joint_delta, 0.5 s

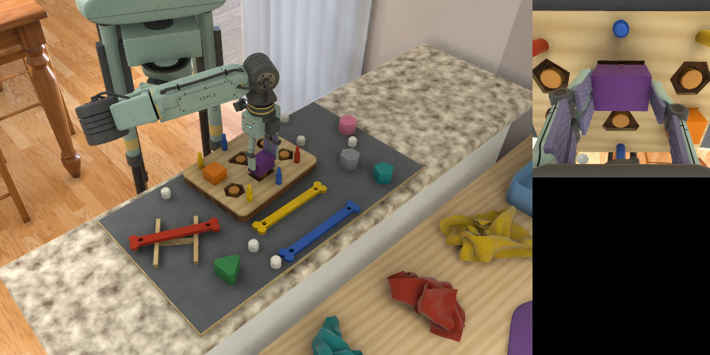R joints 37 110 -65 122 121 -98 62, 527 181 95, 0 0 -100, 51 -86 0, 57. Torso joints 576. Base. Camera 1500 -88 954, -71 20 -68, 28 96 0

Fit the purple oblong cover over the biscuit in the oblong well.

R501486479520477516508491 B500500500
